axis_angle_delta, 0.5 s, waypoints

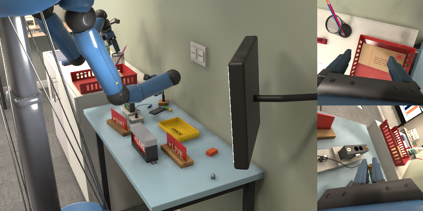R 464 21 136, -28 84 -47, 31 54 78, 13. L 586 509 260, 39 17 -90, -9 -97 -22, 94. Base. Camera -508 -1575 824, 51 77 -38, 82 -57 -5

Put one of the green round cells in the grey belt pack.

right position: -1.6 1.2 1.0; rotation: 0.12 0.93 -0.34 20.8; gripper: 0.0
left position: 0.0 0.0 0.0
base: 0.0 0.0 0.0
